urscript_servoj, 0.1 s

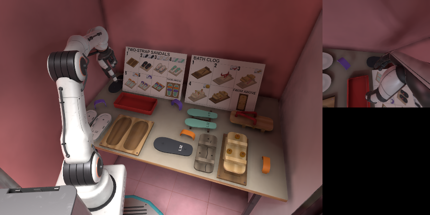R joints 0 24 82 -15 58 -48, 714 -3 194, -15 -32 -94, 86 43 -28, 97, tips 21 6 177, 34 125 178, 9 124 178, -14 57 93, -30 55 84. Torso joints 460. Base. Camera -343 -293 902, 73 0 -68, -3 -100 -4
servoj([-0.0059, 0.4252, 1.4306, -0.2703, 1.0205, -0.8360])
rq_move(74)
set_thumb([0.021, 0.006, 0.177])
set_index([0.034, 0.125, 0.178])
set_middle([0.009, 0.124, 0.178])
set_ring([-0.014, 0.057, 0.093])
set_little([-0.030, 0.055, 0.084])
set_torso([0.460])
set_base([0.000, 0.000, 0.0000])

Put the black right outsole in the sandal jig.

servoj([-0.0265, 0.5833, 1.2708, -0.3151, 1.0396, -0.9412])
rq_move(73)
set_index([0.034, 0.126, 0.178])
set_middle([0.009, 0.126, 0.178])
set_ring([-0.014, 0.057, 0.094])
set_little([-0.030, 0.055, 0.085])
set_base([0.000, 0.000, 0.0002])
